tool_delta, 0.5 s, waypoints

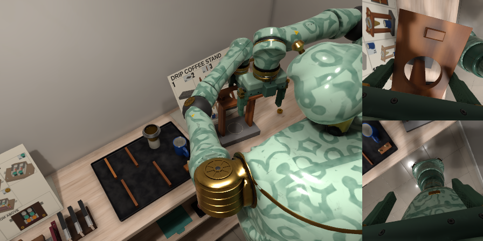R 183 591 603, 0 100 0, 97 0 25, 110. L 159 751 844, -1 100 0, 36 0 -93, 99. Base. Camera 1824, -7 72 69, 100 9 0

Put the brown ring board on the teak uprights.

R500500500 L501500512500500500490 B500500500
